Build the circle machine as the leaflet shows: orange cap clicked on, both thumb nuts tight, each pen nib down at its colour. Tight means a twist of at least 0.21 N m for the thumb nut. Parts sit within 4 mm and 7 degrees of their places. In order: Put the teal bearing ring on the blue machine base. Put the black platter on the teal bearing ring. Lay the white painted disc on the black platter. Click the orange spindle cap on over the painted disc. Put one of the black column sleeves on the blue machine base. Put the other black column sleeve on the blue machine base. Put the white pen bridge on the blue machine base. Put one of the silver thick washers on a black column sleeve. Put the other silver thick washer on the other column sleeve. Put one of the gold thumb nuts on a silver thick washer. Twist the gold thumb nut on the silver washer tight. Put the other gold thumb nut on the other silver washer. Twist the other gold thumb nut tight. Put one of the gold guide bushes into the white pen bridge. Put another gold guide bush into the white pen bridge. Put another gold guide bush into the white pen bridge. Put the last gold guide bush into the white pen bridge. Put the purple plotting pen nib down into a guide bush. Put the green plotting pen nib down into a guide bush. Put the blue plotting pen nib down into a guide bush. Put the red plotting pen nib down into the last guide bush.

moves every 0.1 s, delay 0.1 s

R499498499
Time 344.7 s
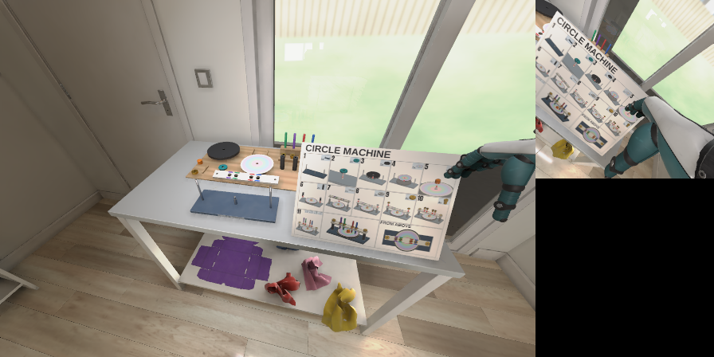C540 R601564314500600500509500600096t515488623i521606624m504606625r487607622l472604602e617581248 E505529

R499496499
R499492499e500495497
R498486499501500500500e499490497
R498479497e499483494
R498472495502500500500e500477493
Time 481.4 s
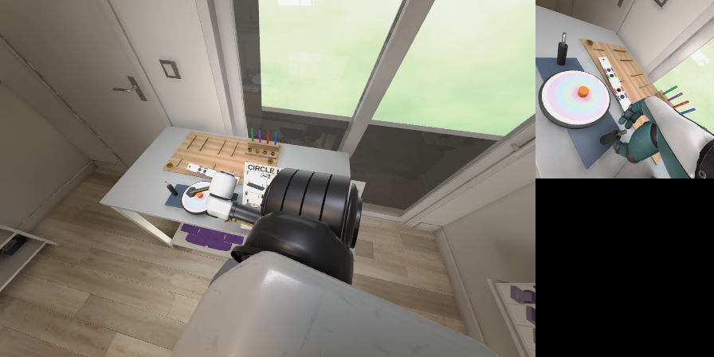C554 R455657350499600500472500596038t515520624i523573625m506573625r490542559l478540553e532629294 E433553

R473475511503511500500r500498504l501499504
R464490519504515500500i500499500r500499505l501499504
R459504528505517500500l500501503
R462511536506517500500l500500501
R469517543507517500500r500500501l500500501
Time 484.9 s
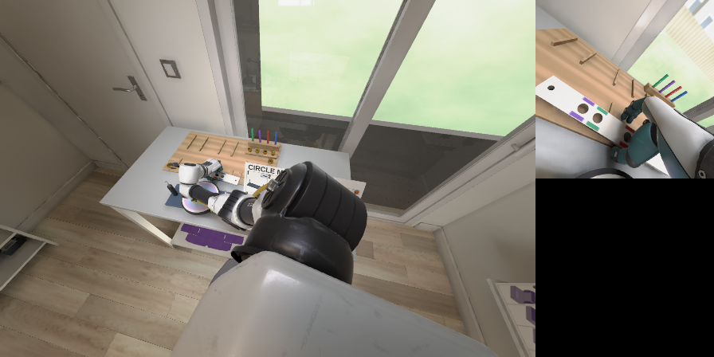C554 R432681391506598517534482592051t515513624i523580625m507580625r490540566l478539560e480619308 E433553

Rm500495500
Rt500504500i500496500m500495500
Rt500504500i500496500m500495500
Rt500499500m500495500
Ri500496501m499500500
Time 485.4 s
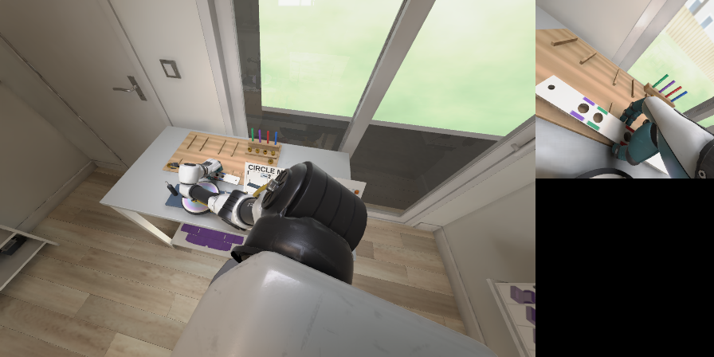C554 R432681391506598517534482592038t515519625i523572625m507572625r490540566l478539560e480619308 E433553

Rm500501500
Ri500496500
Rt501508499i500498499m500496499
R500496498t502522496i499492498m500490497r500500497l501501498
R499485494499500501500t503533491i499487496m499485495
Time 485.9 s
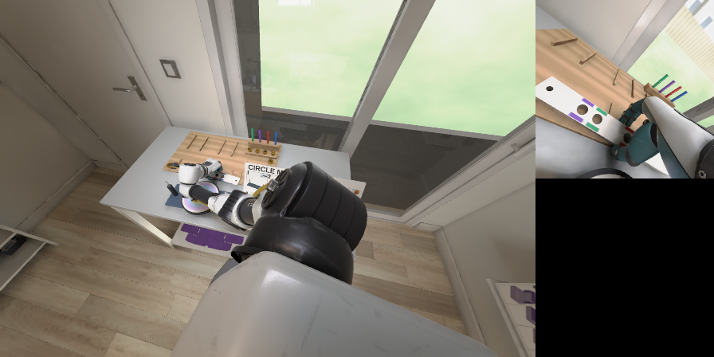C554 R432681391506598517534482592036t515519624i523570625m506571625r490540565l479539559e480619307 E433553

R497471489498501501500t503533490i498484496m499485495r500500497l501500497
R495458480496502502500t503533490i498482495m499483494r500500497l501500497
R493452473494502502500
R493450469492499503500r500500497l500500498
R495451467490496503500t503533489r500500497l500500498
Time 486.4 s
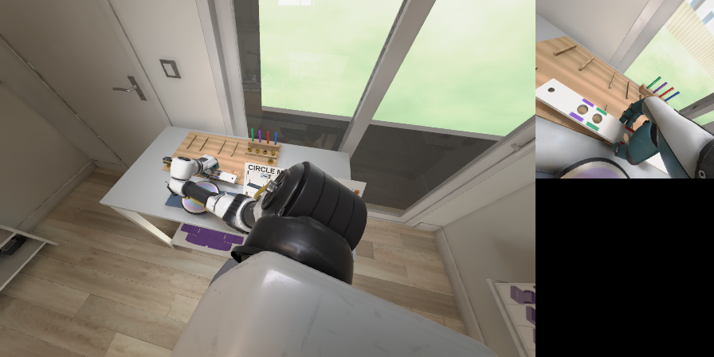C554 R430666383503599511536488593034t515520625i523569625m506569625r490540561l479540555e483622304 E433553

R497456463488492503500
R497463457487490503500r500501497l500501498
R496477453488489503500
R496490453490491502500
R496501464493494501500r500501499l500501499
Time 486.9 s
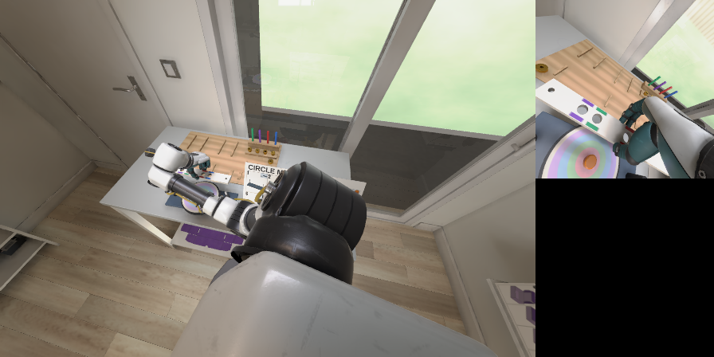C554 R427650362497600492522509597034t515520624i523569625m506569625r490541557l479540552e486626298 E433553

R497505477496496501500
R499506490
R500504496r499501499l500501499
R500502499
hold
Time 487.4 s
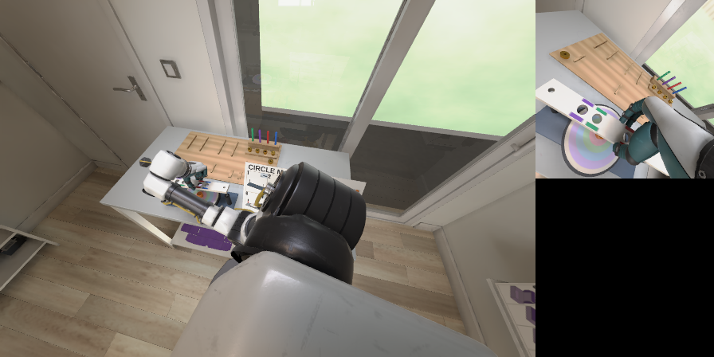C554 R426652356497599488518512598034t515520624i523569625m506569625r490542556l478542551e487627295 E433553

R500499498
R500499498
hold
hold
hold
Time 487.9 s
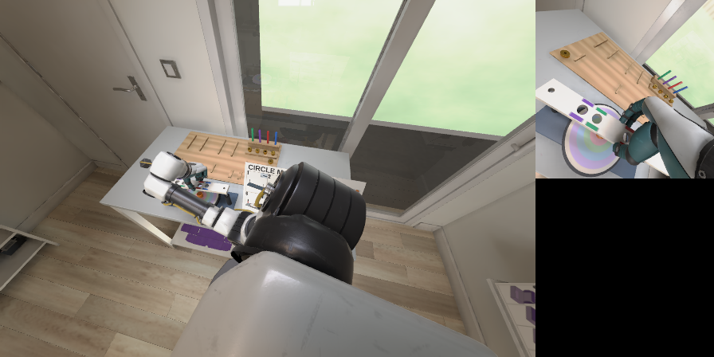C554 R426653356497599488518512598034t515520624i523569625m506569625r490542556l478542551e487627294 E433553

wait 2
R501497500502500501500
R502497500503501503500
R502498499503501503500
R501498499
R500498499
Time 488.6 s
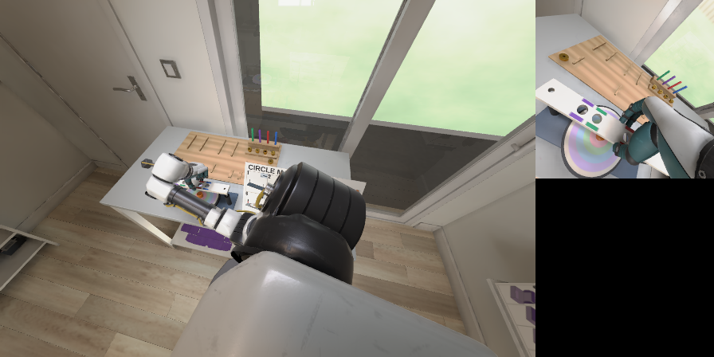C554 R427653356494599491519510598034t515521624i523569625m506569625r490542556l478542551e488628294 E433553

hold
Rt502533489m500485495r500501500
hold
hold
R500499499
R500502499
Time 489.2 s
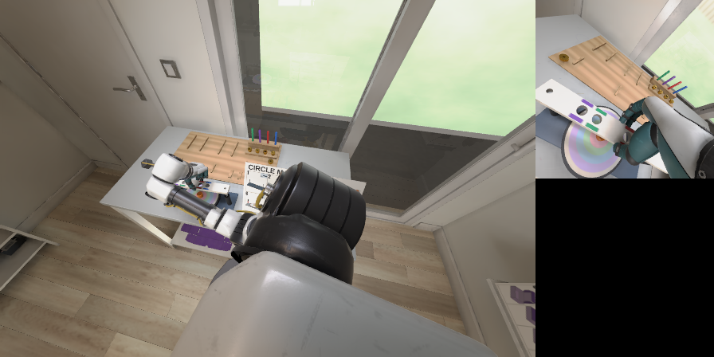C554 R427653357494599491519510598034t514521624i523569625m506570625r490543556l478542551e488628294 E433553

R500504498500499501500
R500504498
R500504498
R501505499
R500498499
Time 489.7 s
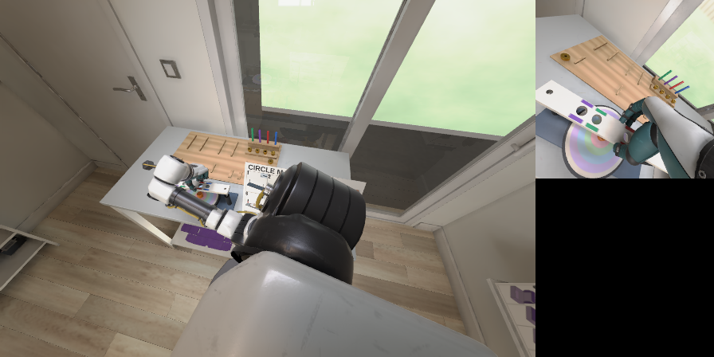C554 R426655357493599491518510598034t514521624i523569625m506570625r490543556l478542551e489628294 E433553

hold
hold
hold
hold
hold
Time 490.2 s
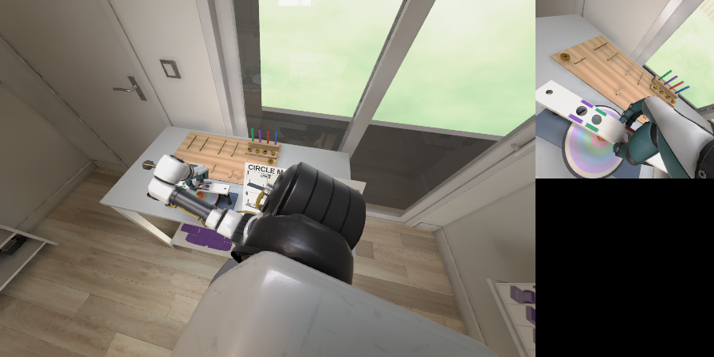C554 R426655357493599491518510598034t514521624i523569625m506570625r490543556l478542551e489628294 E433553

R501498498
R501495498
R501491498
R500492499
Rt502510497i500494499m500493499
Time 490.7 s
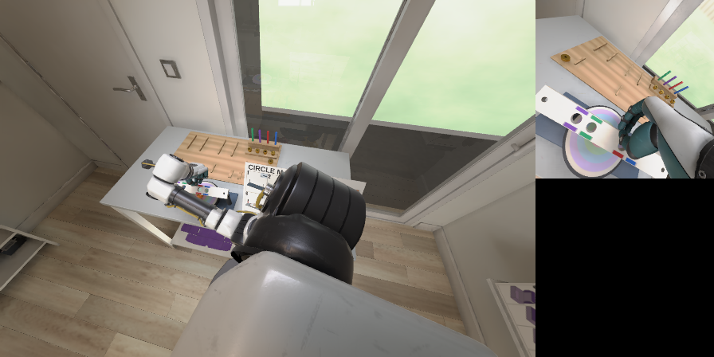C554 R426653356493599491518510598000t516547617i522556622m506556620r490543556l478542551e489628294 E433553

Rt502505499
Rt502507498i499493498m500494499
Rt502510496i499491497m500493498
Rt502513495i499490497m499492497
Rt502514494i498489497m499492497
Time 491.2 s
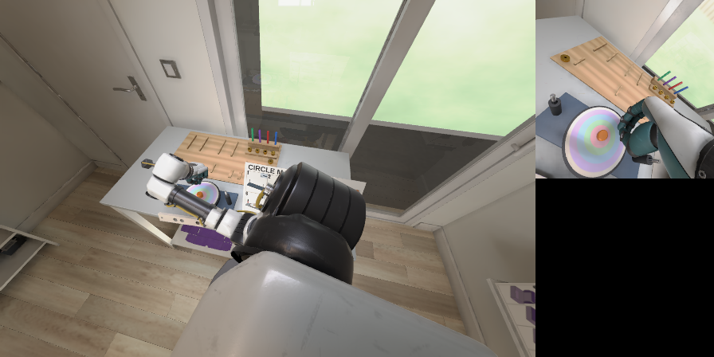C554 R426653356493599491518510598000t516548619i523554623m506551621r490543556l478542551e489628294 E433553

Rt502515493i498488496m499492496
Rt499489506i501503502m501505504r500498505l501498504
Rt499492506i501499502m501502504r500497510l501497509
Rt499494505i500498501m501501503
Rt499501502i500495500m500497501
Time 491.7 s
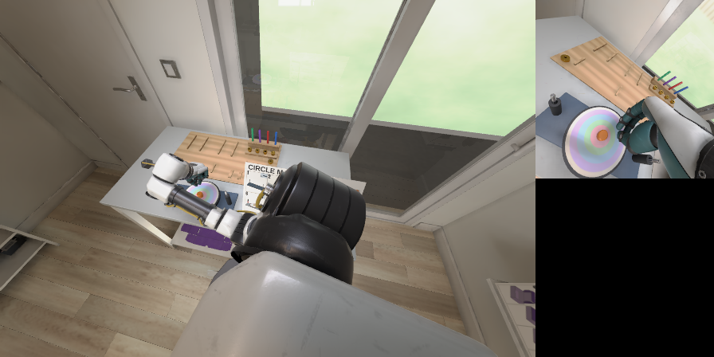C554 R426653356493599491518510598000t515541625i524553626m506552625r490540565l479539559e489628294 E433553

Rt501512495i498493497m500494497r500501500l501500500
Rt503525489i497488495m499489494r500500497l501500497
Rt504531484i496485493m499485491
Rt504530484i496485493r500500497l501500497
Rt504528485r500500497l501500497
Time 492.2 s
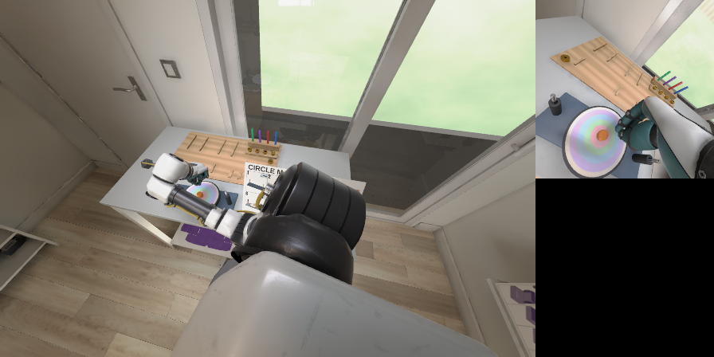C554 R426653356493599491518510598000t516555620i525548624m505542620r490540562l479539556e489628294 E433553

Rt503520488i494489495m500491495
Ri495488494r500500497l500500498
R500495498501498500500t503514492i497490495m500498499
R500487498501494499500t502494501i502506501m501513504r500500501l500500501
R500480496502490499500t502472505i503525502m501532507r500500504l500500504
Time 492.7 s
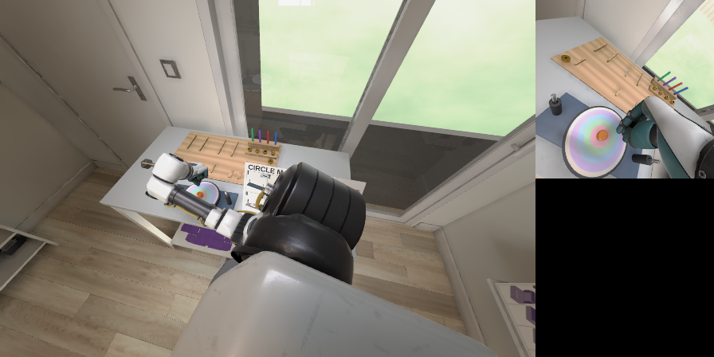C554 R426651356494599491515509598000t515555619i523550625m505541618r490540559l479539554e489628294 E433553

R500474493503486499500t500457506i501528502m501537507l500499503
R500474488504484499500i500527501m501534508l500499503
R500476483504483498500t499474501i499514499m501520502r500500502l500500502
R499480478504483498500t500491499r500500502
R498483473504483499500r500500502
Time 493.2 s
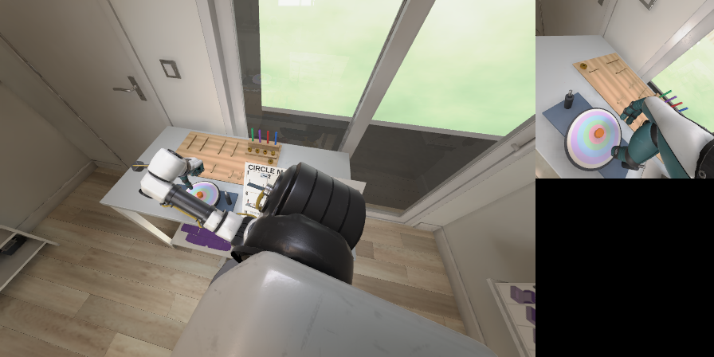C554 R426641351498600496489504599054t515512624i524581626m506581626r490540564l478539559e489629289 E433553

R499486472503484499500l500500501
R499489475503487499500
R500492482502491499500
R500496491
hold
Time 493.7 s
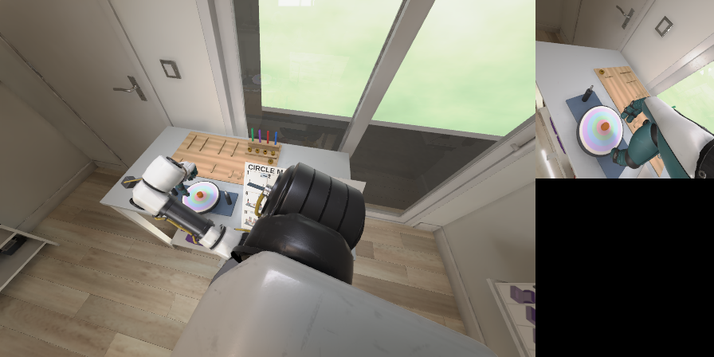C554 R426636342500600500471500596056t515511624i524582625m507582626r490540565l478539559e488630279 E433553

hold
hold
hold
R499498498
R498499497
hold
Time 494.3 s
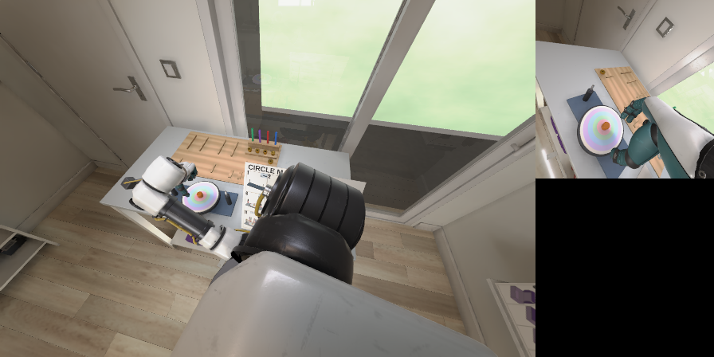C554 R426636341500600500471500596056t515511624i524582625m507582626r490540565l478539559e488630279 E433553

hold
hold
hold
B501502498
B502506495
B504512490
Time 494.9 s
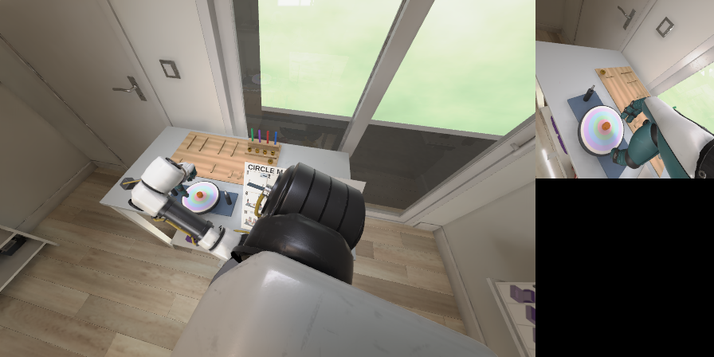C554 R425637341500600500471500596056t515511624i524582625m507582626r490540565l478539559e487630278 E433553

B506517486
B509523482
B510527478
B512532473
B514536469
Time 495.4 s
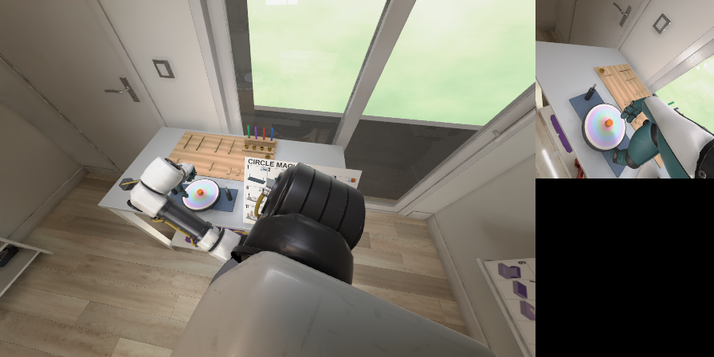C554 R425636341500600500471500596056t515511624i524582625m507582626r490540565l478539559e488630279 E433553

B516541466
B518545462
B519549459
B521552456
B522556454
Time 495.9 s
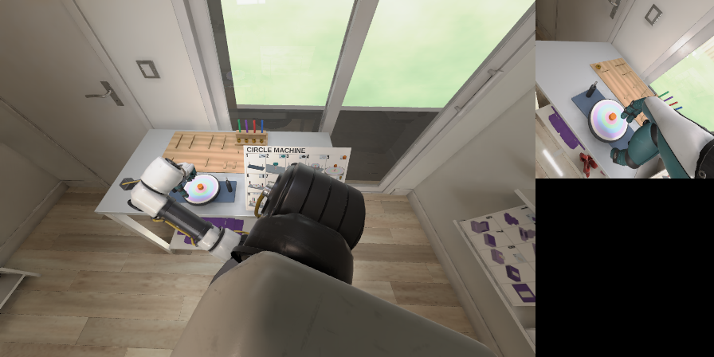C554 R425636341500600500471500596056t515511624i524582625m507582626r490540565l478539559e488630280 E433553

B523558451
R499499500 B525561449
B527564446
B527566445
B527567443
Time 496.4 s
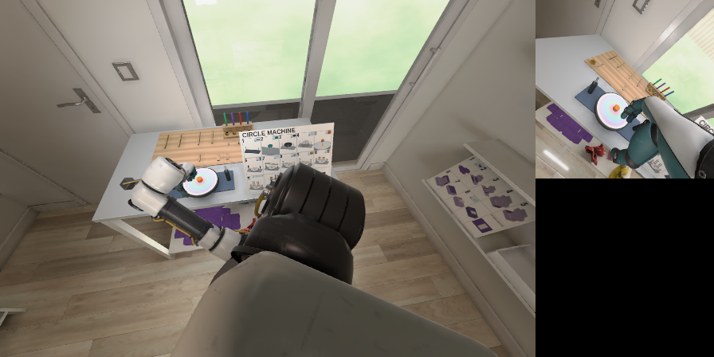C554 R425636341500600500471500596056t515511624i524582625m507582626r490540565l478539559e488630279 E433553

B528570441
B529570441
B530571440
B530571440
B529571440
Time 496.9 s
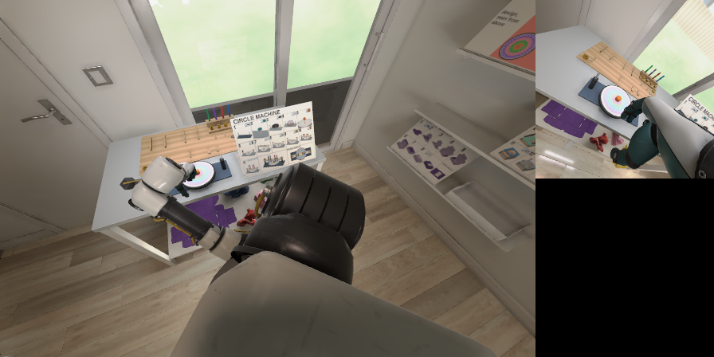C554 R425636341500600500471500596056t515511624i524582625m507582626r490540565l478539559e488630279 E433553

B529570441
B528568442
B528568443
B527566444
B526564446
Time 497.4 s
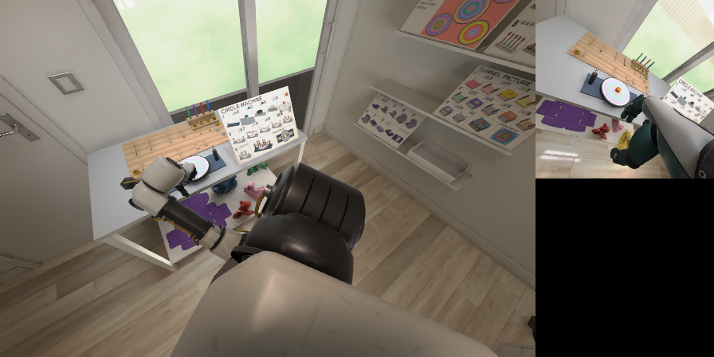C554 R426636342500600500471500596056t515511624i524582625m507582626r490540565l478539559e490630282 E433553

B526563447
B524559450
B523557452
B521553456
B520549459
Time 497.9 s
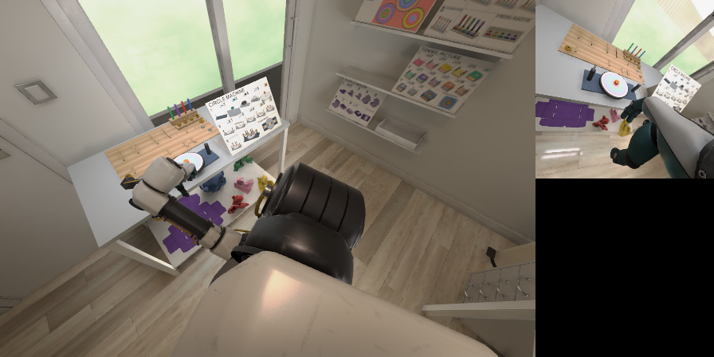C554 R426636342500600500471500596056t515511624i524582625m507582626r490540565l478539559e489630280 E433553

B518546461
B516542465
B514537469
B513533472
B511529476
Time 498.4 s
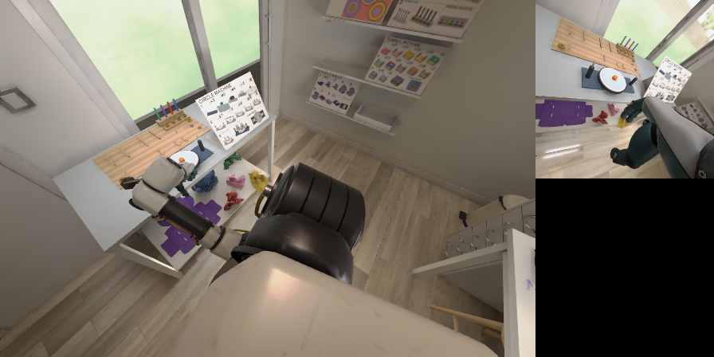C554 R426637342500600500471500596056t515511624i524582625m507582626r490540565l478539559e489630280 E433553

B509524480
B507518485
B505513489
B503508493
hold
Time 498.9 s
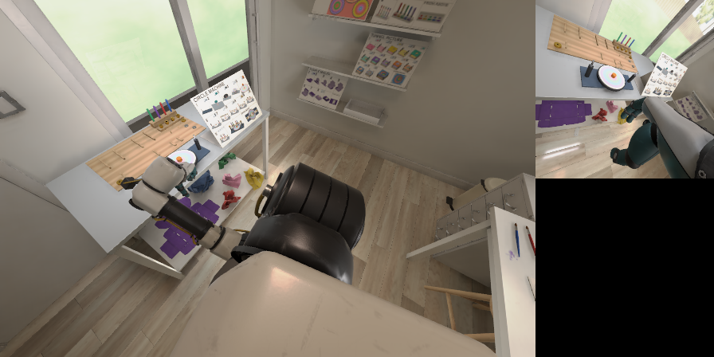C554 R426637342500600500471500596056t515511624i524582625m507582626r490540565l478539559e489630280 E433553

hold
hold
hold
R498500497500499500500
R495502497500497500500
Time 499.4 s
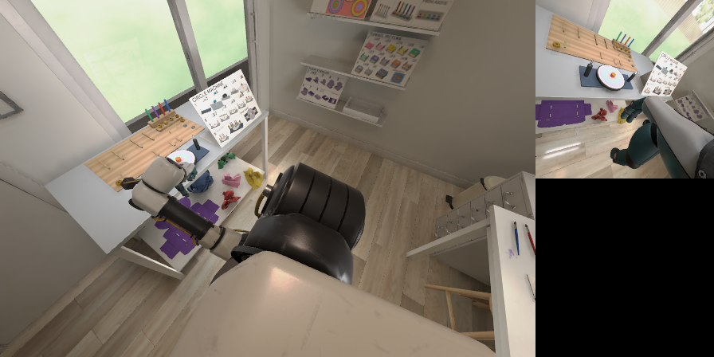C554 R425637341500600500470500596056t515511624i524582625m507582626r490540565l478539559e488630279 E433553

R493505497499494500500
R491508498499491500500
R489511497499489500500
R486514496498487500500
R484516495498485501500
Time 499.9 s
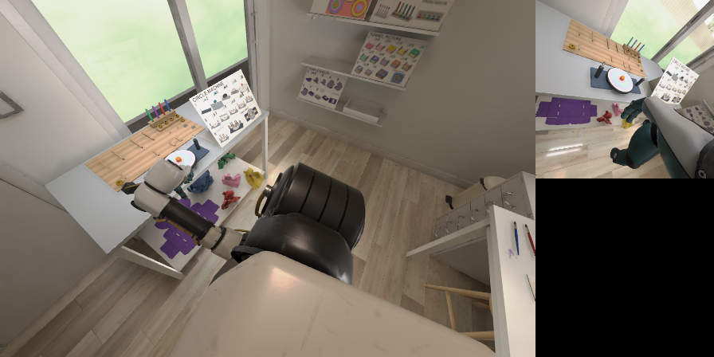C554 R420642340500600497455503589056t515511624i524582625m507582626r490540565l478539559e489631280 E433553

R482518493498483502500
R481521491497481502500
R480523489497480503500
R479525488496479504500
R479526487496478506500
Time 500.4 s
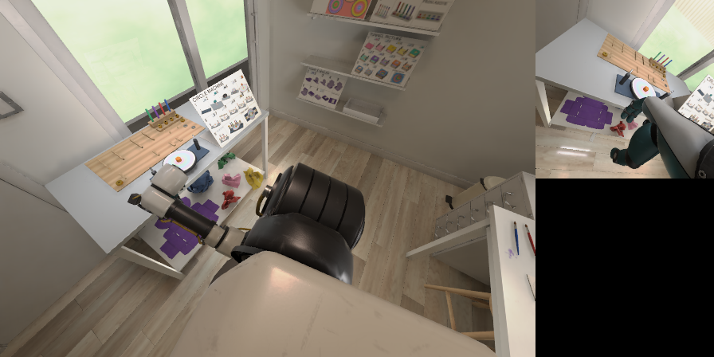C554 R410654336498600492428504570056t515511624i524582625m507582626r490540565l478539559e492631281 E433553

R480527485496478508500
R481528483496479509500
R481528482496479511500
R482527482495480513500
R485527483495483514500
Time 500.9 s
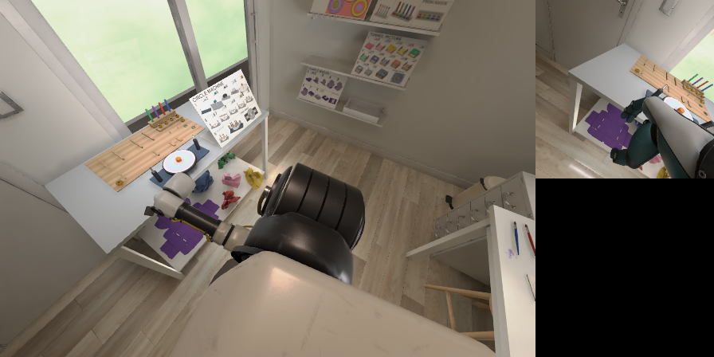C554 R401667328486597482409494541056t515511624i524582625m507583626r490540565l478539559e496632285 E433553

R487526484495486515500
R489524486496488516500
R492521489496491517500
R495520492497495518500
R498518495497499518500
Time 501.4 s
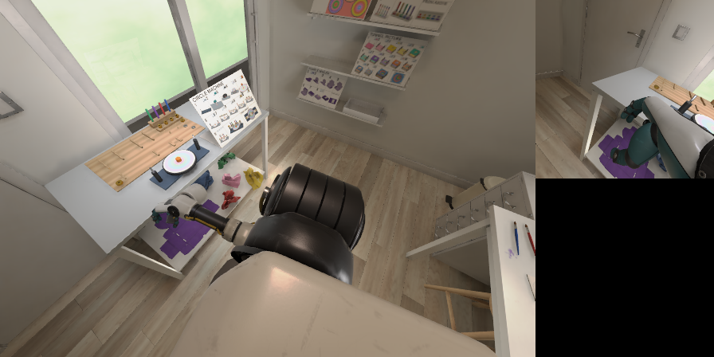C554 R395679322464589472408472527056t515511624i524582625m507583626r490540565l478539559e501632288 E433553

R500516499498502517500
R502514502498505516500
R505513505499508515500
R508513509499511513500
R511514513500514510500
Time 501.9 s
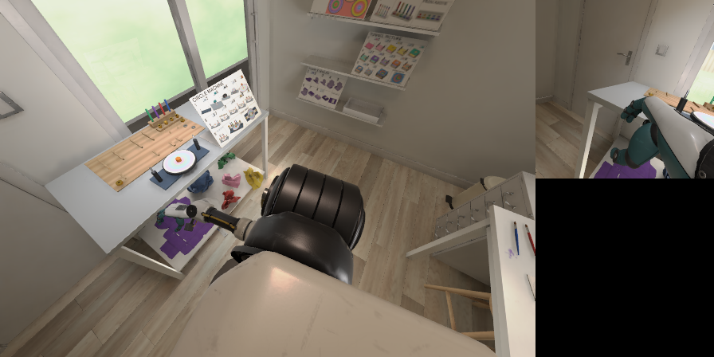C554 R396686325441577476421451538056t515511624i524582625m507583626r490540565l478539559e508633290 E433553

R515516516500516508500
R519518518500518505500
R523521520500519502500
R526524521500520499500
R531527521500520496500e513499504
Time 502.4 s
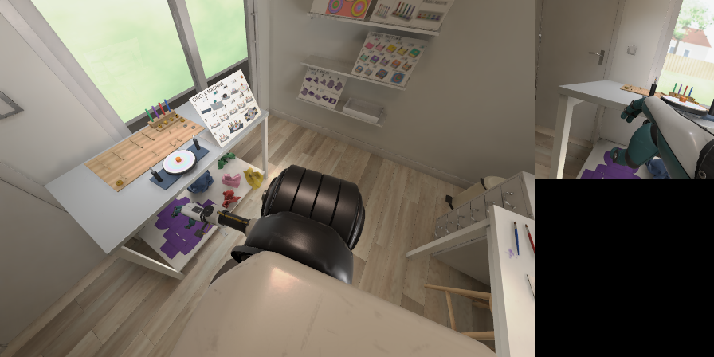C554 R406696335433574496439448560056t515511624i524582625m507583626r490540565l478539559e514632291 E433553

R535529520500520493500e513499504
R539532519499519490500
R541532516498519488500
R542532513497518487500
R544532509496517485500
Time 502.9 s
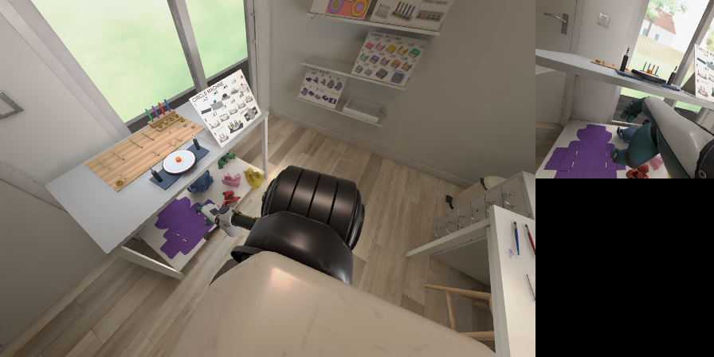C554 R424710344447584512451458577056t515511624i524582625m507583626r490540565l478539559e520632293 E433553

R544531506496515485500
R544530503495513484500
R543528500494511484500
R540524498494510485500
R538522495494509486500
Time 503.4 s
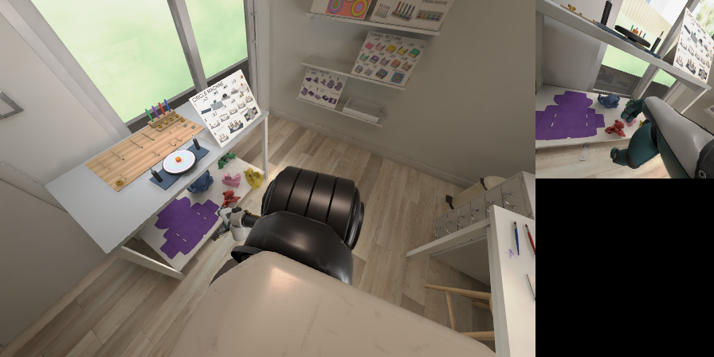C554 R448726345475596513462478590056t515511624i524582625m507583626r490540565l478539559e524631294 E433553

R536520493493508487500
R532517493493507488500
R528513493494505489500
R525511492495504490500
R521509493495503492500
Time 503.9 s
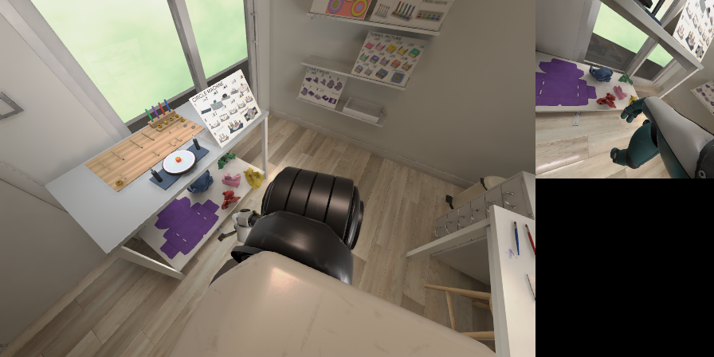C554 R462734342492600505468493594056t515511624i524582625m507583626r490540565l478539559e527631294 E433553

R516507494496503493500
R512504495497502495500
R507502496498502497500
hold
R500499499499500499500
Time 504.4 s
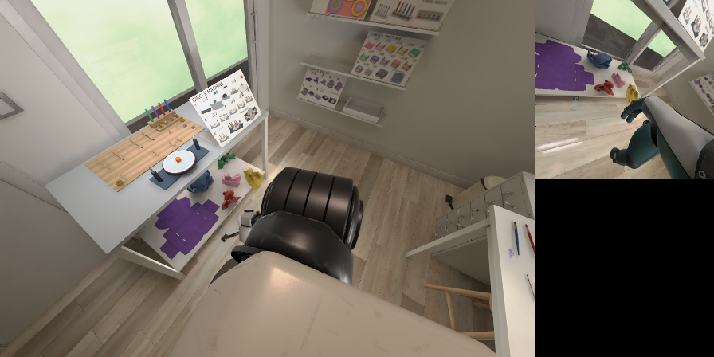C554 R468736340500600500471500596056t515511624i524582625m507583626r490540565l478539559e528630294 E433553

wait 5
R499499500
hold
hold
hold
hold
R500500500
R500503500e499504501
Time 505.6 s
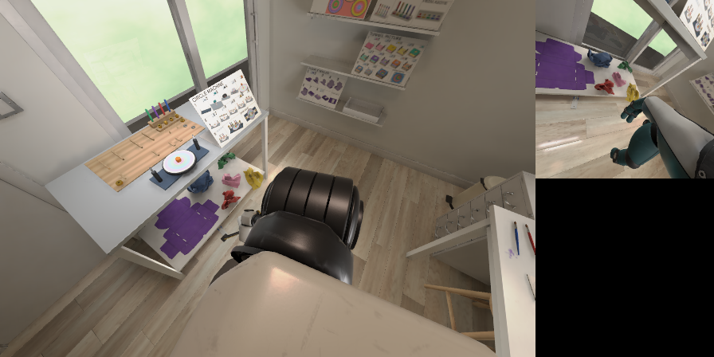C554 R468737340500600500471500596056t515511624i524582625m507583626r490540565l478539559e528630295 E433553

R499507500e499509501
R499512499e500514500
R499515499e501517500
R500518499e501520500
R500521499e501522501
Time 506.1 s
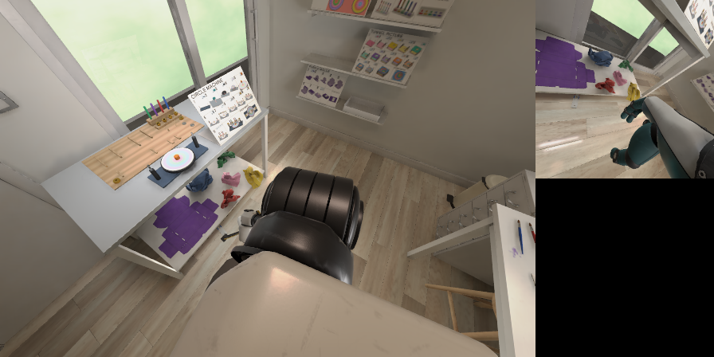C554 R468737340500600500471500596056t515511624i524582625m507583626r490540565l478539559e528629294 E433553

R500524499e499524501
R500527500e496525501
R500527500e496525501
R500524499e499524501
R499521499e501523501
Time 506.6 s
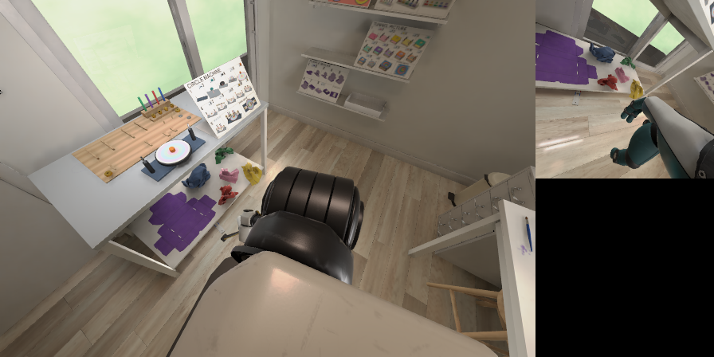C554 R470738339500600500471500596056t515511624i524582625m507583626r490540565l478539559e528629294 E433553

R500520499e501523501
R500522500e500523501
R500522500e500524501
R500523500e499524501
R500522499e500523501
